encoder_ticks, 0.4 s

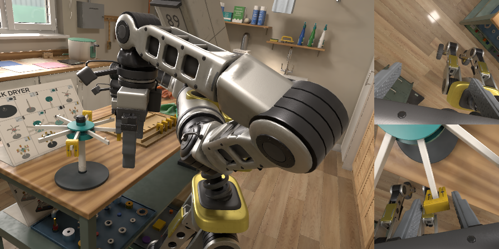R joints 96 57 -83 132 -79 97 68, 315 -191 217, 0 0 -100, 14 -99 0, 49. L joints 26 124 21 131 -34 100 -135, 199 276 387, 0 0 -100, 0 -100 0, 110. Torso joints 412. Base. Camera 141 748 631, -8 -93 -37, -99 4 11
3142,2702,1107,3552,1150,3154,2820,49,2342,3454,2284,3538,1663,3191,511,110,412,0,0,2048

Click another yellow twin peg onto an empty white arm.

3166,2700,1127,3543,1185,3176,2815,48,2343,3453,2283,3538,1663,3192,511,110,412,0,0,2048
